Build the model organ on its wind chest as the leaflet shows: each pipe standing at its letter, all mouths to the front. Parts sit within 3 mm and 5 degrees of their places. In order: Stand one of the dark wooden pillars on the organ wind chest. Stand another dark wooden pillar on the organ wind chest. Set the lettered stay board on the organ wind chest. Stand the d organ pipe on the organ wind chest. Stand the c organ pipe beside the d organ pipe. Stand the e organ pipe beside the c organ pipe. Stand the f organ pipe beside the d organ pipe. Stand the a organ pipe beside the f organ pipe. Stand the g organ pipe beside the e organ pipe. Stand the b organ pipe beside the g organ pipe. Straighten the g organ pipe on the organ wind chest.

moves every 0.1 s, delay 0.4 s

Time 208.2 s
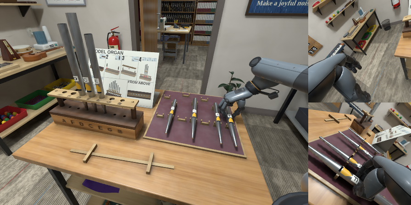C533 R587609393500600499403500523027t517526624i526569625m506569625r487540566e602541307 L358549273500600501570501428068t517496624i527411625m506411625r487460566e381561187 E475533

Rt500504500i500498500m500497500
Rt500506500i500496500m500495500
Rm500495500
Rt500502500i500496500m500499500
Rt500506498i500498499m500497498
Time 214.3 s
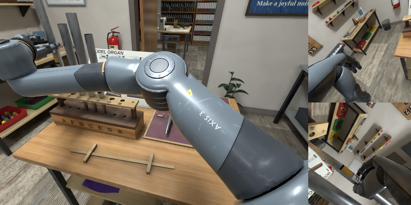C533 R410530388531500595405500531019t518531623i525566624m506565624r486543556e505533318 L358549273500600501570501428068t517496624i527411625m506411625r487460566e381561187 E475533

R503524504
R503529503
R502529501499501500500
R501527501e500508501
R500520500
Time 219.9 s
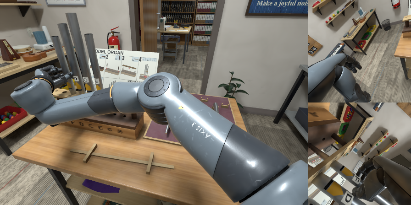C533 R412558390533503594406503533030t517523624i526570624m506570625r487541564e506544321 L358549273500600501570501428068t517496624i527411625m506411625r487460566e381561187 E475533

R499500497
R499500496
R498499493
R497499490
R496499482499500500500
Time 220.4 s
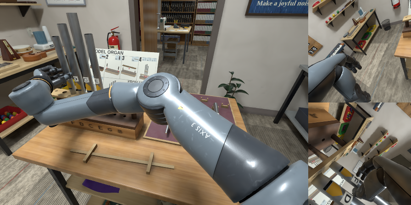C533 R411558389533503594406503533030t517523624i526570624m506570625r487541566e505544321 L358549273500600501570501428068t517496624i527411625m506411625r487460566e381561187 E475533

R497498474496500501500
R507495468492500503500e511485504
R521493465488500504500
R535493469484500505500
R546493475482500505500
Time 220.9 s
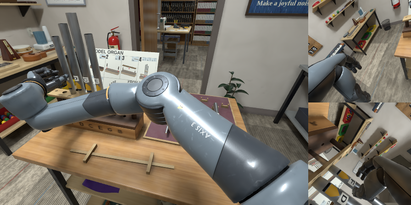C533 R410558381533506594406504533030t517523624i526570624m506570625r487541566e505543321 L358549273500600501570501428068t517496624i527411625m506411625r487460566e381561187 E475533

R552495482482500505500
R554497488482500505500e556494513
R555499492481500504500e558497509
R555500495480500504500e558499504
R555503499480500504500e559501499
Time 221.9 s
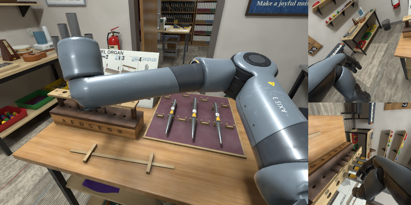C533 R459557363524565572404507525030t517523624i526570624m506570625r487541566e560536331 L358549273500600501570501428068t517496624i527411625m506411625r487460566e381561187 E475533

R555510512482501505500
R554510513482501505500
R554511514483501505500
R553512516484500506500
R553513516484501506500
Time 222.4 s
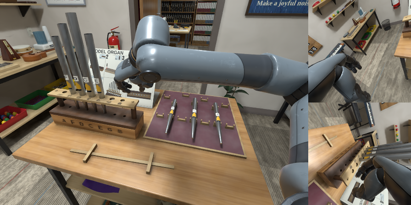C533 R492563368517589543403507523030t517523624i526570624m506570625r487541566e589536318 L358549273500600501570501428068t517496624i527411625m506411625r487460566e381561187 E475533

R553515516484501506500
R552516517485501506500
R551516518486501506500
R550517518488501505500
R550518518491500504500
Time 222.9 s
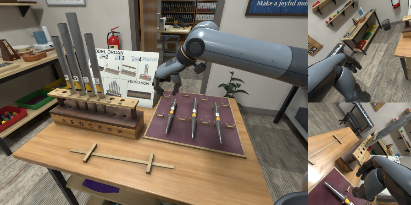C533 R520570376506599514402503522030t517523624i526570624m506570625r487541566e602535304 L358549273500600501570501428068t517496624i527411625m506411625r487460566e381561187 E475533

R549519517496500502500
R548520517499501501500
R548521516501501501500
R547523516
R545524517e496506508
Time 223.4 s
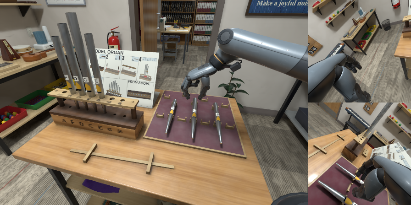C533 R545579384498600498402498522030t517523624i526570624m506570625r487541566e604536302 L358549273500600501570501428068t517496624i527411625m506411625r487460566e381561187 E475533

R540525516501500500500e494505510
R529522512e495507510
R519516506
R508509502
hold
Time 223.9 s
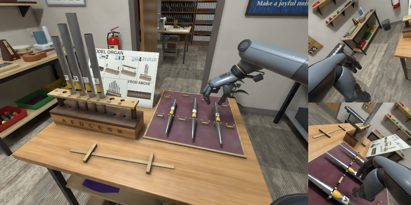C533 R569592394496600500403496523030t517523624i526570624m506570625r487541566e603539305 L358549273500600501570501428068t517496624i527411625m506411625r487460566e381561187 E475533

R500500500
hold
R500500500t500501500
R500505500i500499500m500499500
R500512500500501499500
R499520500
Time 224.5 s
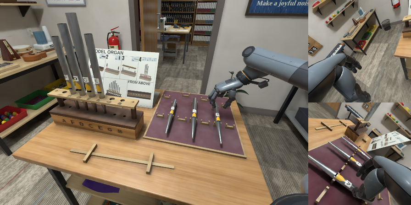C533 R574597396496600500403496523030t517523624i526570624m506570625r487541566e602541307 L358549273500600501570501428068t517496624i527411625m506411625r487460566e381561187 E475533

R499524500
R500521500
R500515500501500500500
R500508500
hold
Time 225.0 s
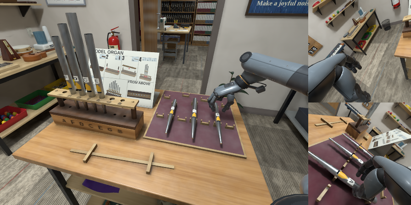C533 R574605396497600500403497524028t517524624i526569624m506569625r487541566e602543308 L358549273500600501570501428068t517496624i527411625m506411625r487460566e381561187 E475533

hold
Rt500502500i500498500m500497500
Rt500505500i500496500m500495500
Ri500496500m500495500
Rt500504500i500496500m500495500
Rt500504500i500496500m500499500
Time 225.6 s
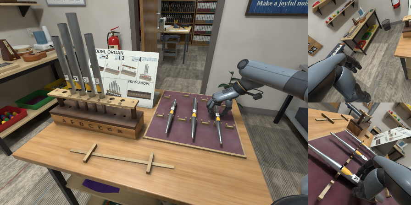C533 R574609397497600501403497524028t517524624i526569624m506569625r487541566e602544308 L358549273500600501570501428068t517496624i527411625m506411625r487460566e381561187 E475533

Rt500504500i500495500
Rt501504499i500498500m500496499
Rt502515495i499493497m500491496r500500498
Rt503524490i499488495m500486494r500500497
Rt503526489i499487495m500486493
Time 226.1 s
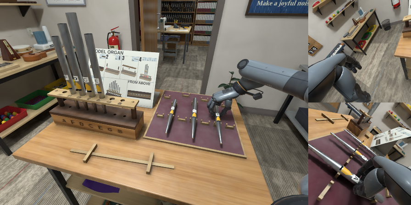C533 R574609397497600501403497524018t517530624i525564625m506565625r487541566e602544308 L358549273500600501570501428068t517496624i527411625m506411625r487460566e381561187 E475533

Rt503526490i499486496m500486494r500500497
R500496500r500500497
R500492500
R498483500r500500497
R496474499
R489466498
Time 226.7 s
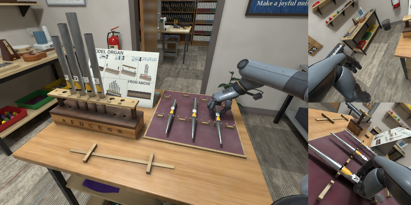C533 R574609396497600501403497524015t517532623i525563624m506563624r487541563e602544308 L358549273500600501570501428068t517496624i527411625m506411625r487460566e381561187 E475533

R480462496i499487495r500501498
R471462494502500500500
R463464491504501499500
R459466489507501499500r500501499
R456468487509500499500
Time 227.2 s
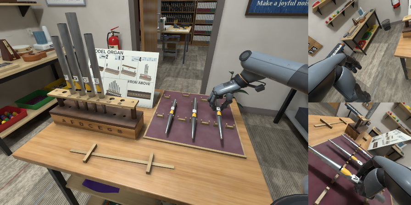C533 R570596396497600501403497524015t517532623i525563625m506563624r487541559e603540305 L358549273500600501570501428068t517496624i527411625m506411625r487460566e380561187 E475533

R455470486511500498500
R455471486512501498500
R454472485512501498500
R454473484513501498500
R454473483513501498500
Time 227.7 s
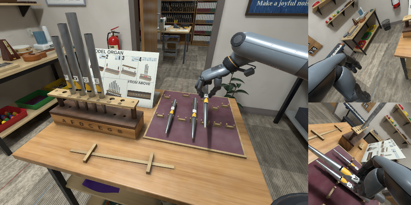C533 R549577390500599513403497524015t517531623i525563624m506563624r486542557e606534298 L358549273500600500570501428068t517496624i527411625m506411625r487460566e381561187 E475533

R453475483512501497500
R452476484512501497500
R452476484512501498500e490502518
R452477484513501498500e485502523
R452478484513501497500e479504529
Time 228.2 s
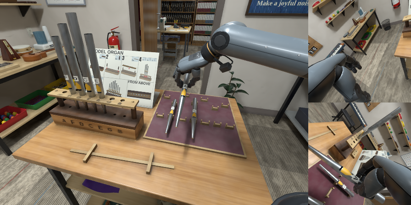C533 R524562382505593536403495526015t517531623i525563624m506563624r486543557e606533297 L358549273500600500570501428068t517496624i527411625m506411625r487460566e381561187 E475533

R451479484513501497500e473505533
R450480485513501496500e465504536
R450481486513501496500e459501535
R450481486513501496500
R450482486513501496500
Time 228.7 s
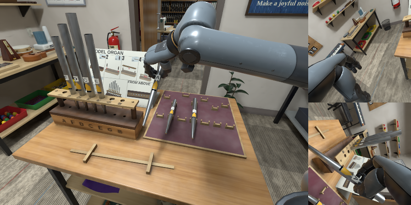C533 R496548372512580559404494527015t517531623i525563624m506563624r486543557e595535312 L358549273500600501570501428068t517496624i527411625m506411625r487460566e381561187 E475533

R449483487513500495500
R448484489513500495500
R448485491513500495500e444488509
R448486493513501495500e444486503
R448487494513501495500e445488498
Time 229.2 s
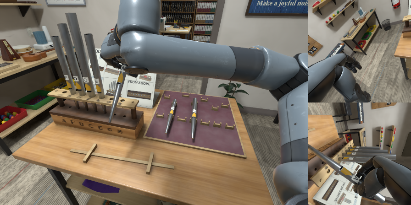C533 R471538365518564575404495528015t517531623i525563624m506563624r486543557e568534328 L358549273500600501570501428068t517496624i527411625m506411625r487460566e381561187 E475533

R447489496513500495500e446491494
R447490500514499495500e448493490
R447491504514499495500e449495486
R448493507513500495500e450499483
R448495512513499496500e451501480
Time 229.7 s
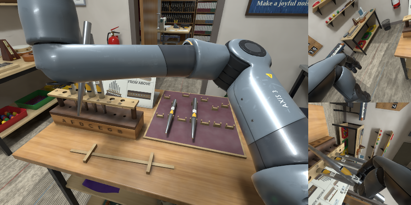C533 R442530361525542587404498529015t517531623i525563624m506563624r486543557e536527329 L358549273500600500570501428068t517496624i527411625m506411625r487460566e381561187 E475533

R450497517513499496500
R456500525512499496500
R463504532511499496500
R475508537509499497500m500488495
R488510538506499498500
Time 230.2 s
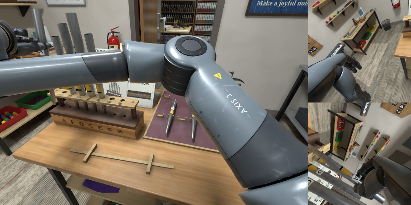C533 R413525365528517594404499529015t517531623i525563624m506563624r486543557e508527318 L358549273500600501570501428068t517496624i527411625m506411625r487460566e381561187 E475533

R499510536
R505509531
R506508523
R505505515500499500500
hold
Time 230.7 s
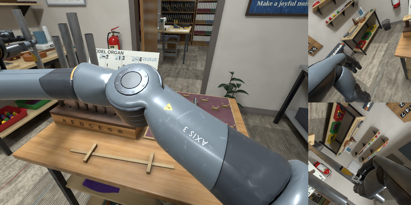C533 R398528382530500596404500530015t517531623i525563624m506563624r486543557e492538307 L358549273500600501570501428068t517496624i527411625m506411625r487460566e381561187 E475533

hold
R501500501
hold
hold
R501501502500500499500
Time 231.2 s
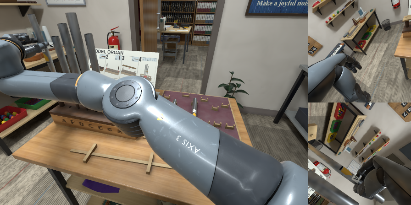C533 R399530390529500596404500529015t517531623i525563624m506563624r486543557e492541308 L358549273500600501570501428068t517496624i527411625m506411625r487460566e381561187 E475533

R501504503500501499500
R501510504500502499500
R502517505500502499500
R502524504
R502529503500501500500
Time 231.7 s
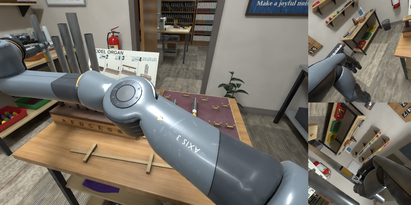C533 R399531391529500596404500529015t517531623i525563624m506563624r486543557e491542308 L358549273500600501570501428068t517496624i527411625m506411625r487460566e381561187 E475533

R502529503e502508504
R501527501499500501500e504507505
R501519500e502507504
R501513500e501504502
R501506500e500503501
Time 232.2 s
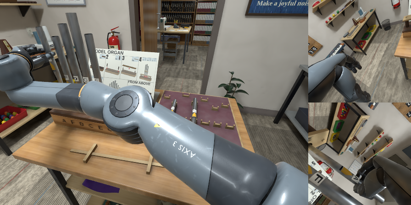C533 R400543393531500595405501531015t517531623i525563624m506563624r486543557e492547309 L358549273500600501570501428068t517496624i527411625m506411625r487460566e381561187 E475533

Re501501501
hold
hold
hold
R500501500
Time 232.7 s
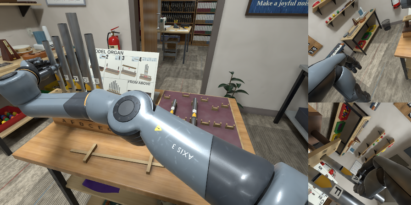C533 R400551393531501595405501531015t517531623i525563624m506563624r486543557e493549310 L358549273500600501570501428068t517496624i527411625m506411625r487460566e381561187 E475533

R500502500
R500504500499500500500
R501505500
R501505500
R501504501
R500504500
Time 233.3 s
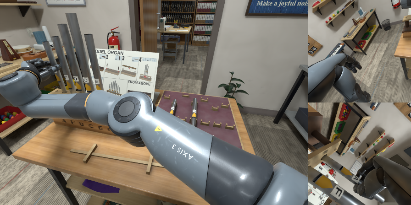C533 R400553394531501595405501531015t517531623i525563624m506563624r486543557e492550310 L358549273500600501570501428068t517496624i527411625m506411625r487460566e381561187 E475533

R500504499
R501504500500500501500
R501504500
R501505500
R500505500
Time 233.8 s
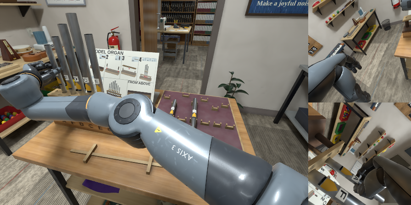C533 R400555393531501595405501531015t517531623i525563624m506563624r486543557e493551311 L358549273500600501570501428068t517496624i527411625m506411625r487460566e381561187 E475533

R501504500
R501503499
hold
R500501500
hold
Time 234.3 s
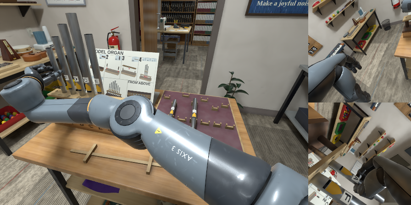C533 R401558394531502595405500531015t517531623i525563624m506563624r486543557e493552311 L358549273500600501570501428068t517496624i527411625m506411625r487460566e381561187 E475533

hold
Rt503520493i499490497m500491497
Rt501507498i500496499m500497499
Rt500499500i500501500m500501500
Rt500499500i500501500
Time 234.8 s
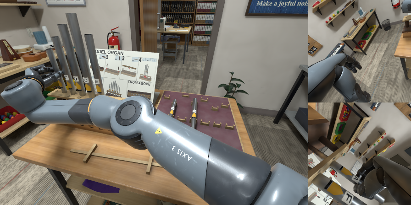C533 R401558394531502595405500531015t516531623i525563624m506563624r486543557e493553311 L358549273500600501570501428068t517496624i527411625m506411625r487460566e381562187 E475533

Rt500499500i500502500m500502500
Rt500498500i500502500m500502500
Rt500497500i500504500m500504500
Ri500503500
Rt500497500m500502500r500499504
Rr500498506
Rt501499500r500498507
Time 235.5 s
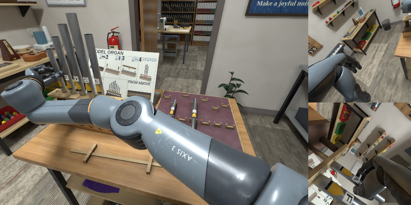C533 R401559394531502595405500531024t516527623i525567624m506567625r486543557e493553311 L358549273500600501570501428068t517496624i527411625m506411625r487460566e381561187 E475533

Rr500499505
R500499499r500500504
hold
R500500498
R499500497
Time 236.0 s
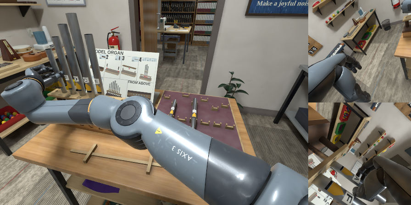C533 R401559394531502595405500531027t517525623i525568625m506568625r487540565e493553311 L358549273500600501570501428068t517496624i527411625m506411625r487460566e381561187 E475533

R499500496
R498500495
R498499493
R497499488
R496499483499500501500
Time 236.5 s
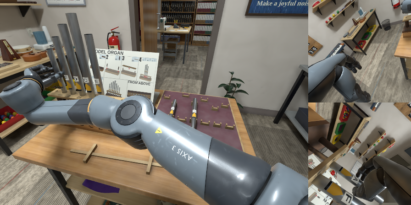C533 R400559392531502595405500531027t517525623i525568625m506568625r487541567e493552311 L358549273500600501570501428068t517496624i527411625m506411625r487460566e381561187 E475533

R497496475496499502500
R500492467493499503500e512481509
R510486463489499505500e521475515
R520482462486498506500e529474520
R531480466484498507500
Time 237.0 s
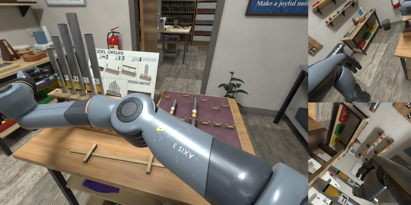C533 R398558384530505595405500530027t517525623i525568625m506568625r487541567e494550312 L358549273500600501570501428068t517496624i527411625m506411625r487460566e381561187 E475533

R540482472482498507500
R547486481482498507500
R551492488482499507500
R553498495481499506500
R553502500481499506500e556505513
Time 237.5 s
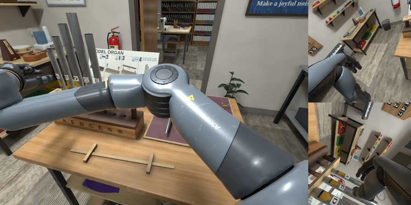C533 R413549364522536591403496525027t517525623i525568625m506568625r487541567e512538324 L358549273500600501570501428068t517496624i527411625m506411625r487460566e381561187 E475533

R553506505482500506500e558505508
R553509509482500507500
R554512512481499507500
R554513514482499507500
R553514515483499507500
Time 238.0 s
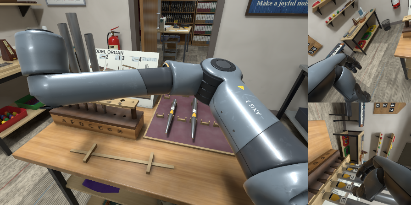C533 R439550362514563576403493524027t517525623i525568625m506568625r487541567e543539333 L358549273500600501570501428068t517496624i527411625m506411625r487460566e381561187 E475533

R552516516483499507500
R552517517484499508500e555502475
R552517518485498508500
R552518519486498508500
R551519519486498508500
